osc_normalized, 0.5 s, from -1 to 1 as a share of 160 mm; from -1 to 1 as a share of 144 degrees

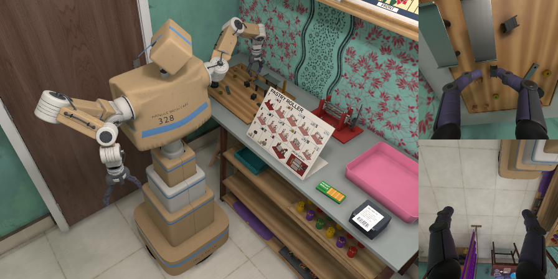R 273 -383 229, 0 0 -100, 0 100 0, 126, tips 0 -74 146, 0 74 147. L -158 716 121, 1 0 -100, -11 -99 0, 24, tips 0 22 145, 0 -19 145. Base. Camera 1169 -607 1345, -58 42 -69, 60 80 -2

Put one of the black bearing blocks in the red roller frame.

[-0.002, -0.001, 0.000, 0.000, 0.000, 0.000, -1.00, 0.000, 0.000, 0.000, 0.000, 0.000, 0.000, -0.258, -0.075, -0.230, 0.001, 0.001, -0.008, 0.45, 0.000, 0.000, 0.000, 0.000, 0.000, 0.000, 0.000, 0.000, 0.000]
